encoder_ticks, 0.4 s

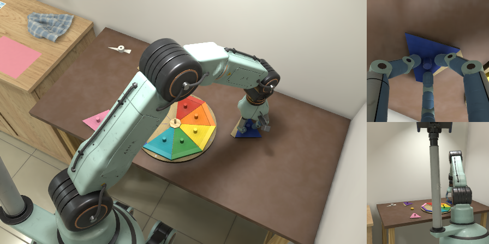R joints 28 33 89 7 49 -137, 465 -262 30, 0 0 -100, -24 97 0, 26, tips 0 -21 146, 18 10 146, -18 11 146. Torso joints 187. Base. Camera -188 -351 1025, 48 24 -84, 45 -89 0
2372,2427,3057,2127,2603,492,26,0,-21,146,18,10,146,-18,11,146,187,0,0,2048

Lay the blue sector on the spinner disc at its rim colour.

2371,2432,3058,2128,2596,491,13,0,-15,146,12,7,146,-13,8,146,187,0,0,2048
